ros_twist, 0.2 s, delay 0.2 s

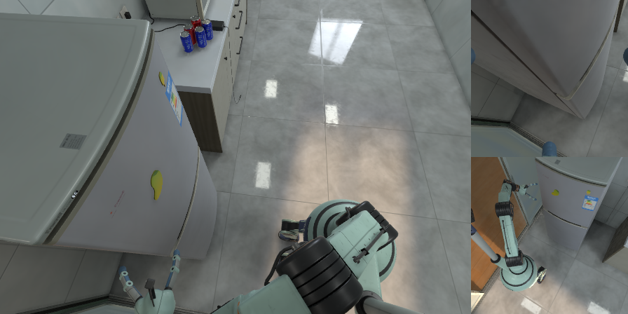R 573 205 1120, 51 -60 -62, -79 -3 -61, 142, tips 0 -82 147, 71 41 147, -71 41 147. Camera 317 145 1810, 10 -44 -89, -99 -14 -4

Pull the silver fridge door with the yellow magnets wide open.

twist: {linear: {x: 0.057, y: 0.008, z: -0.049}, angular: {x: 0.12, y: -0.23, z: -0.58}}
gripper: {position: 0.142}
thumb: {thumb_x: 0.000, thumb_y: 0.000, thumb_z: 0.000}
index: {index_x: 0.000, index_y: 0.000, index_z: 0.000}
middle: {middle_x: 0.000, middle_y: 0.000, middle_z: 0.000}
